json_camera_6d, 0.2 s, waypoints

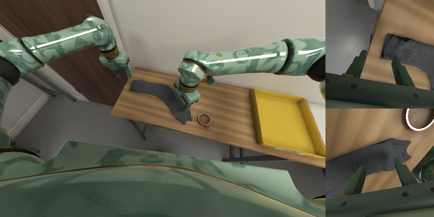R 89 -27 501, 0 45 89, 44 80 -40, 60. L -202 -171 561, 8 45 89, 99 7 -13, 54. Base. Camera 505, 0 -45 -89
{"right": {"position": [0.089, -0.027, 0.501], "rotation": [0.897, -0.393, 0.202, 0.442, 0.802, -0.401], "gripper": 0.060}, "left": {"position": [-0.202, -0.171, 0.561], "rotation": [0.126, -0.888, 0.441, 0.989, 0.075, -0.131], "gripper": 0.054}, "base": [0.000, 0.000, 0.000]}

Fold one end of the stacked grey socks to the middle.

{"right": {"position": [0.089, -0.027, 0.504], "rotation": [0.897, -0.393, 0.202, 0.442, 0.803, -0.400], "gripper": 0.060}, "left": {"position": [-0.203, -0.170, 0.562], "rotation": [0.125, -0.888, 0.442, 0.989, 0.075, -0.129], "gripper": 0.054}, "base": [0.000, 0.000, 0.000]}
